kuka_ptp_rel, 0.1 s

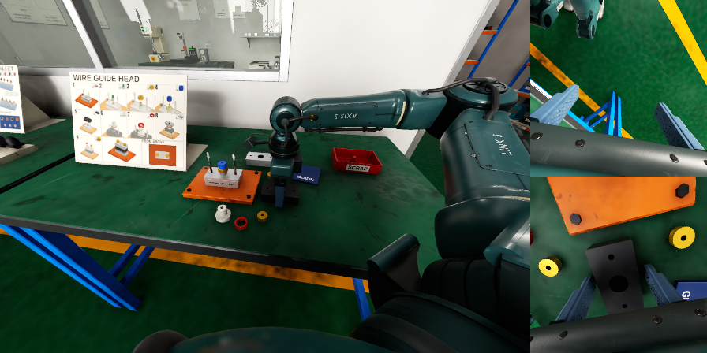R joints 116 58 -112 116 -77 85 1, 404 -247 18, -1 0 -100, 80 -60 -1, 72. L joints 25 133 1 111 138 -100 16, 264 387 240, 0 0 -100, 0 100 0, 110. Torso joints 242. Base. Head -28 37. Camera 106 -41 344, 71 -37 -60, -47 -88 0

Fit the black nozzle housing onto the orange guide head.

R: PTP_REL {A1 0.01, A2 0.04, A3 0.00, A4 0.06, A5 -0.01, A6 0.00, A7 0.03}
R: GRIP(31.6)
